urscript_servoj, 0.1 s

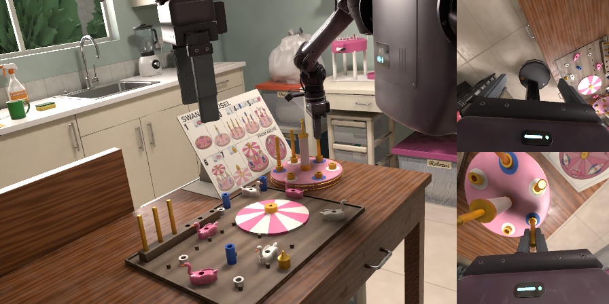R joints 72 105 -121 58 -48 28 54, 90 -763 125, 0 0 -100, -4 -100 0, 11. L joints 149 30 -126 106 -76 46 167, 444 159 478, 0 0 -100, 21 -98 0, 110. Torso joints 808. Base. Camera 424 702 586, -1 -95 -31, -99 6 -13
servoj([1.2506, 1.8401, -2.1050, 1.0116, -0.8461, 0.4853, 0.9411]) # right
rq_move(230) # right
servoj([2.5966, 0.5298, -2.2043, 1.8494, -1.3352, 0.8050, 2.9111]) # left
rq_move(0) # left
set_torso([0.808])
set_base([0.000, 0.000, 0.0000])

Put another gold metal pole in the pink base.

servoj([1.2591, 1.8306, -2.1351, 1.0058, -0.8212, 0.4923, 0.9556]) # right
rq_move(255) # right
set_base([0.000, 0.000, 0.0002])
